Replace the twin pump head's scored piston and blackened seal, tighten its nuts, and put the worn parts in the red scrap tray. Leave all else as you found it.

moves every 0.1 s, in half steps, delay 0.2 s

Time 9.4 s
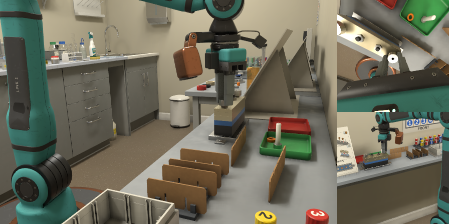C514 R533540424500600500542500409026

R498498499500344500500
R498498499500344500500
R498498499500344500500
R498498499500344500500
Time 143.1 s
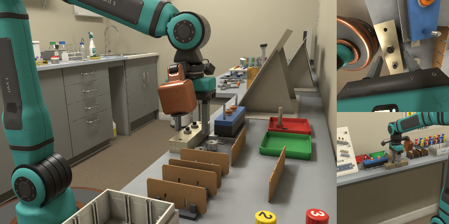C514 R512556419500600500591500458058

hold
hold
hold
R498498499500500500476
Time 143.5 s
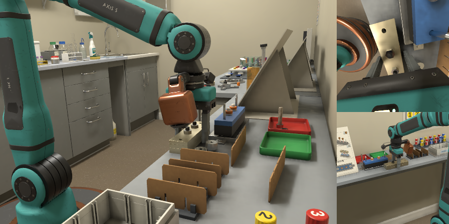C514 R512561419500600500591500458058

hold
hold
hold
R500492500
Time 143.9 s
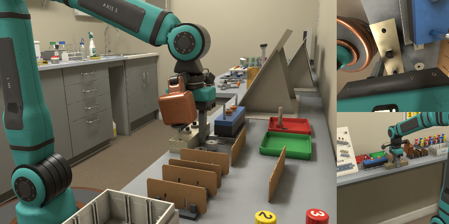C514 R512561419500600500591500458044

R499470502
R499442502
R503406505
R513382510
R541384530
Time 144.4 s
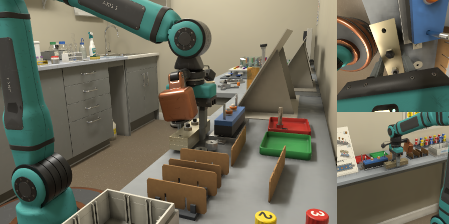C514 R512557419499600500591501458044

R571398549
R595416565
R608428576
R614436579
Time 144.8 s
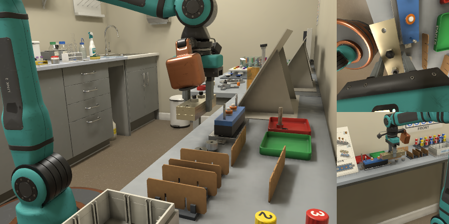C514 R519541424500600500591500458044

R608446578
R582478559
R551510537501500498500
R524522518
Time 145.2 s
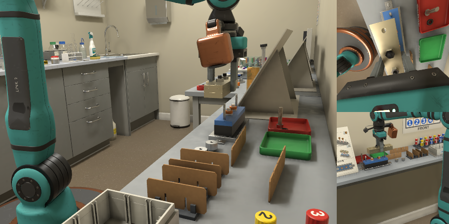C514 R536533436499600500591500458044

hold
R501502503
hold
hold
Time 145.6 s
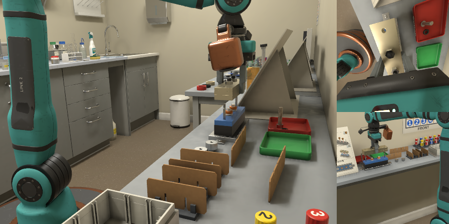C514 R540536439500600500591500458044

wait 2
R496496499
R496500499
R496504499
R496506499
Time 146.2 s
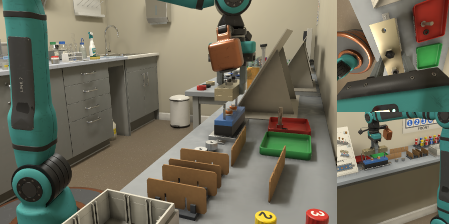C514 R540536439500600500591500458044

R498506499
R497506501
R497504501
R497504501
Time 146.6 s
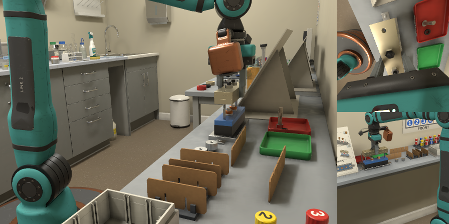C514 R540538439500600500591500458044

R496504499
R498504499
R496502499
R496500499
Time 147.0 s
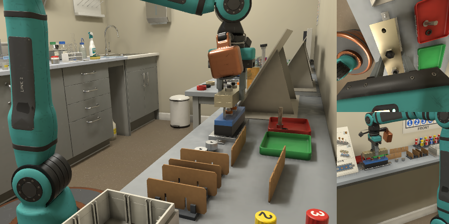C514 R540540439500600500591500458044

R498496499
hold
R499492502
R499492504
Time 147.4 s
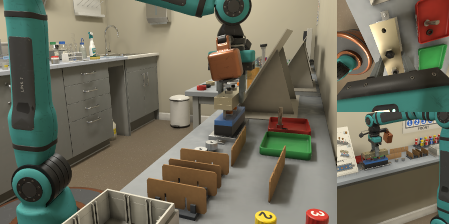C514 R540542439500600500591500458044

R497492503
R496492501
hold
hold
R498496499
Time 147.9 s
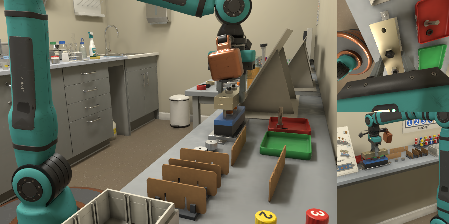C514 R540542439500600500591500458044

R498502499
R498506499
R498508499
R498506499
R497506501
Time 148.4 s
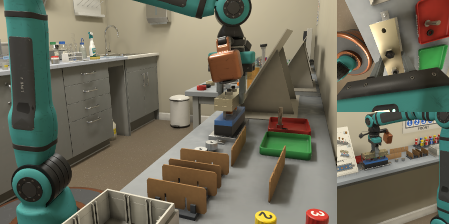C514 R540543439500600500591500458044

R497506501
R497506501
R498506499
R498506499
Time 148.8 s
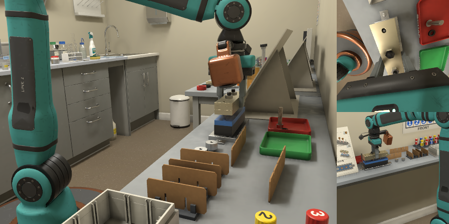C514 R540545439500600500591500458044

R496506499
R496506501
R496502501
R497498501
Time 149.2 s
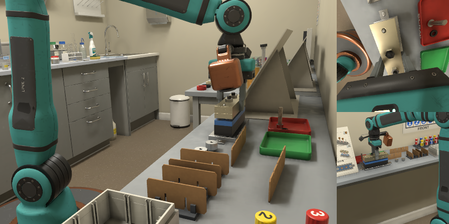C514 R540547439500600500591500458044

hold
hold
R498494499
R498500499500500500510
hold
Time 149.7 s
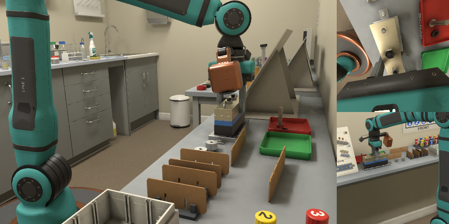C514 R540548439500600500591500458044

hold
hold
R497494501
R496472501
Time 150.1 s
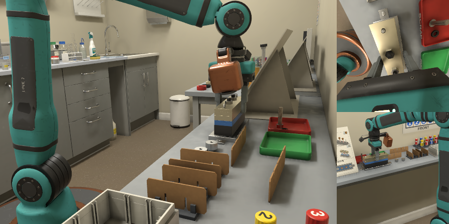C514 R540549439500600500591500458054

R496446499500498500500
R491420489500492500500
R484408472500484500484
R466424441500466500500
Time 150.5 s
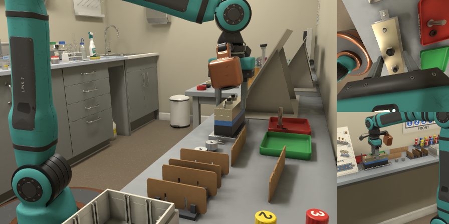C514 R540545439500600500591500459054

R450446411500448500500
R438470389500434500500
R433482379501426498500
R432494376500426500500
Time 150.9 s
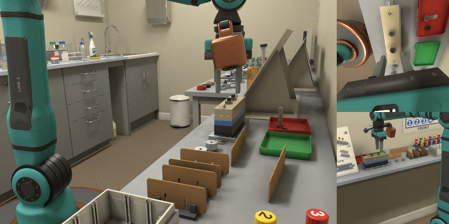C514 R536534430500600500597500476038

R434508381498430499500
R446532404498442499500
R461558431498458499500
R476580461
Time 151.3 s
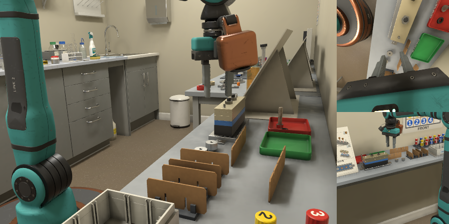C514 R526533411500600501599500514038

R487592481
R494588494
R496578499
R496552499
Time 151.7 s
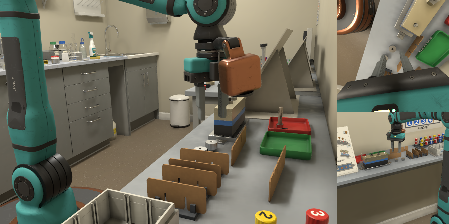C514 R523545404500600500596500528038

hold
R498508499500498500500
hold
hold
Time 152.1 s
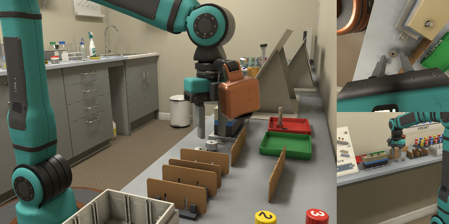C514 R522553404500600500596500528038

R497498501
R497498501
hold
hold
R497498501
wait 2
R499514502
R499528502500502500500
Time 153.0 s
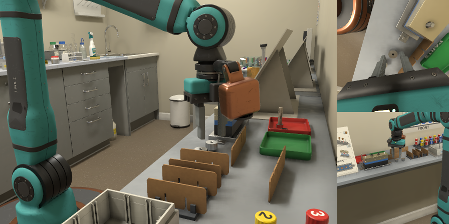C514 R522554404500600500596500529038

R499538502
R497534501
R497522501
hold
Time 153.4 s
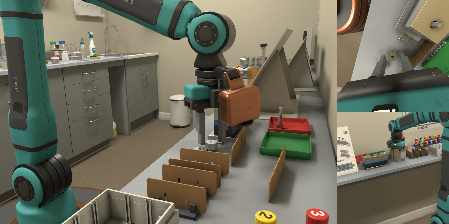C514 R523558404500600500596500528038

hold
R498500499
hold
hold
hold
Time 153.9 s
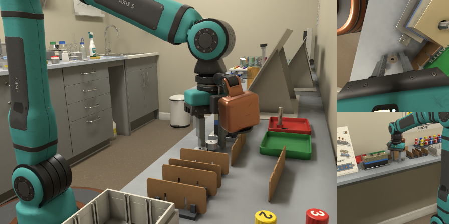C514 R523560404500600500596500528038

R497498501501500498483
hold
hold
hold
R498492499
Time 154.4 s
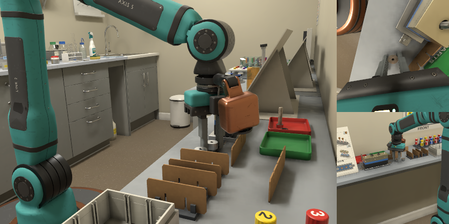C514 R523560404500600500596500528026

R498472499500500500494
R498446499
R499416502498498499500
R500396506
R507388519500492500500
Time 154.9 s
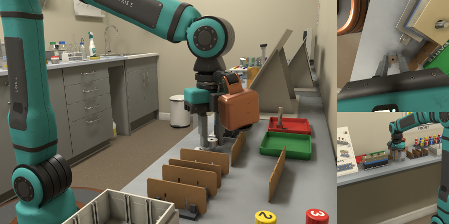C514 R523558404500600500596500528026

R514390536500486500500
R529406561500474500500
R542424588500464500500
R554448609500456500500
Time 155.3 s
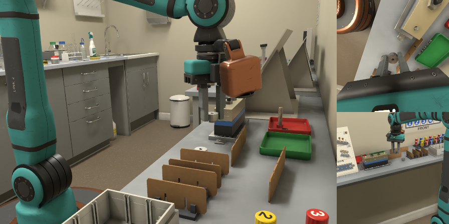C514 R524542406501600500595500531026

R561464622502450501500
R563476627502448501500
R563480627503448499500
R563484628501448498500
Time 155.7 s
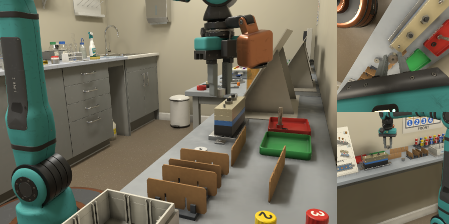C514 R531532421500600499587500550026

R561486626501448498500
R557498620500450500500
R551510606502456501500
R536530574502470501500
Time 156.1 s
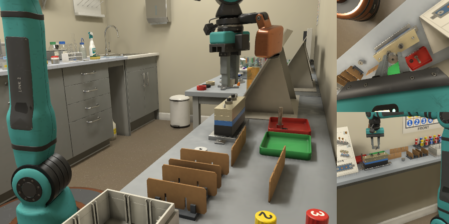C514 R540530440500600499569500572026

R520544542
R505538516
R499524504
R497510501
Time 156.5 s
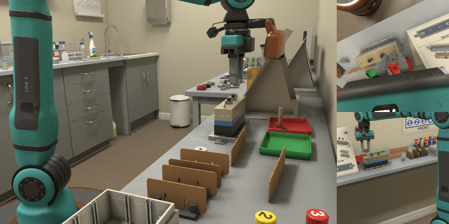C514 R547533454500600500554500584026

hold
hold
hold
hold
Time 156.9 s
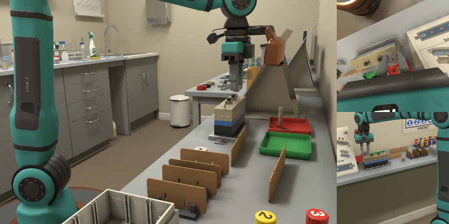C514 R547536455500600500554500584026

R498500499
R498504499
R498508499
R498510499
R498512499
R498510499
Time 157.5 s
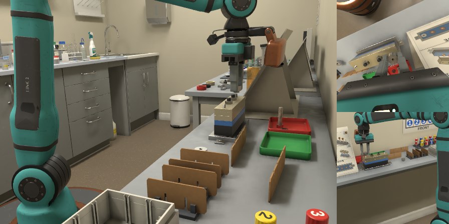C514 R547537455500600500554500584026

R498508499
hold
hold
R497498501501544498500
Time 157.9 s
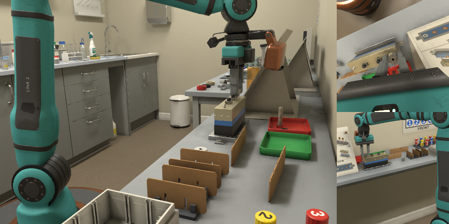C514 R547539454500600500554500584026

R497498501501588498500
R497498501501626498500
R497498501500642500500
R498498499500646500500
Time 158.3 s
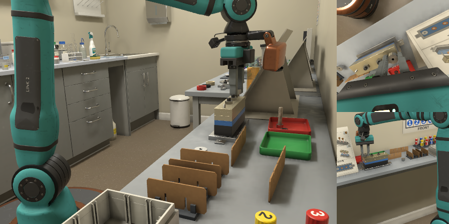C514 R547539454500600500567500575026

R498498499500648500500
R498498499500648500500
R497498501500648500500
R497498501500648500500
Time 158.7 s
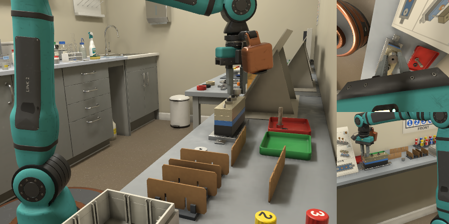C514 R547539454500600500600500508026

R497498501500650500500
R497498501501650498500
R497498501501642498500
R497498501501604498500
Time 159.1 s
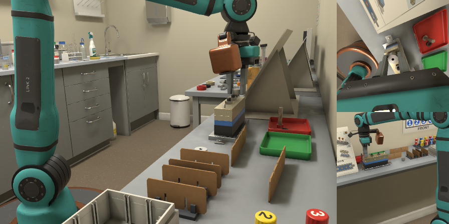C514 R547539454500600500576500435026

R497498501500562500500
hold
hold
hold
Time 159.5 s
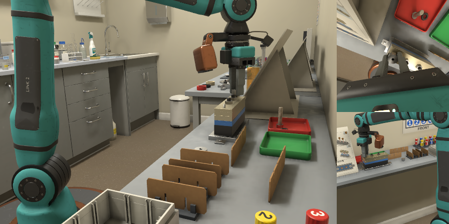C514 R547540454500600500523499403026

hold
R497500501500454500510
R497500501500410500507
R498498499500372500500
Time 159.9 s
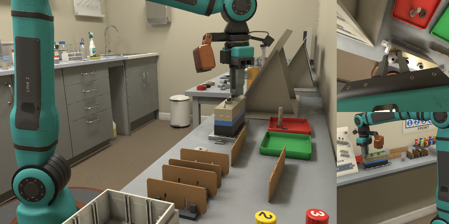C514 R547540454500600500519500402026

R498496499500358500500
R496496499500354500500
R496498501500352500500
R496498499500350500500
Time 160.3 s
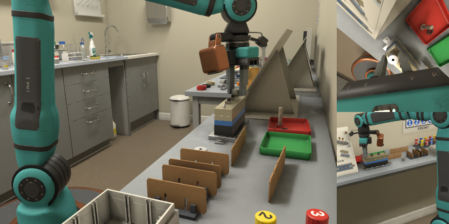C514 R547540455500600500567500425033

R498498499500350500500
R498496499501350498500
R497496501501352498500
R497496501501352498500
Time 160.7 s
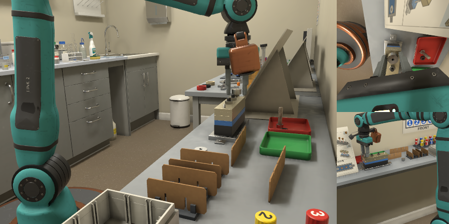C514 R547540454500600500600500495033

R497498501499366497487
R498498499498440499500
R496498499500526500500
R498498499500598500500
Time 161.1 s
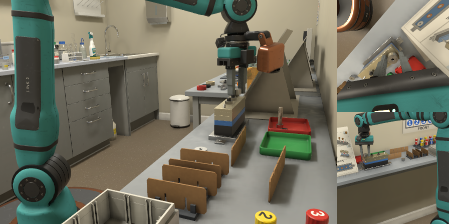C514 R547540455500600500574500567029

R498498499500632500500
R498498499500644500500
R498498499500648500500
R497498501500648500500
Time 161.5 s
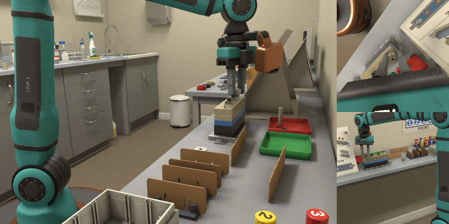C514 R547540454500600500589500546026

R497498501500650500500
R497498501500648500500
R497498501500650500500
R498498499500648500500
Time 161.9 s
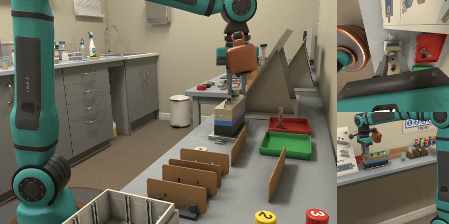C514 R547540454500600500595500469026

R498498499501642498500
R498498499501604498500
R498498499501562498500
hold
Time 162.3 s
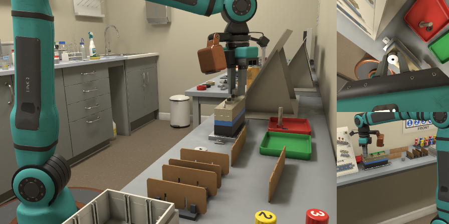C514 R547540454500600500545500411026

hold
hold
hold
R497498501500456500510
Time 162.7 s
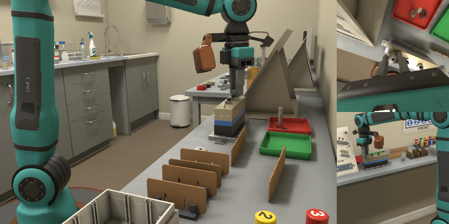C514 R547540454500600500520500402026

R497498501500412500507
R497498501500374500500
R497496501500358500500
R498496499500354500500
